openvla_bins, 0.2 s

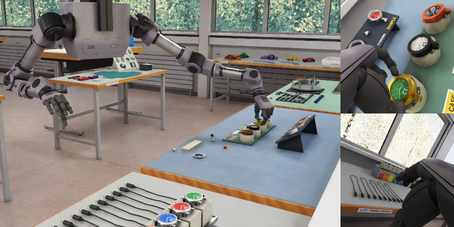R -396 16 1453, 45 87 -22, 33 -39 -86, 96, tips 15 -12 123, 26 105 124, 5 106 125, -16 106 122, -40 102 103. L 460 47 1930, 0 97 24, -33 -23 92, 27, tips 13 -18 109, 24 -75 109, 5 -45 63, -12 -43 56, -28 -40 51. Base. Camera 563, 1 -97 -24

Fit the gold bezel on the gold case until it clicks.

128 128 128 128 128 128 255 128 128 128 128 128 128 128 128 128 128 128 128 128 128 128 127 127 128 128 128 128 33 128 128 128 128 128 128 128 128 128 128 128 128 128 128 128 128 128 128
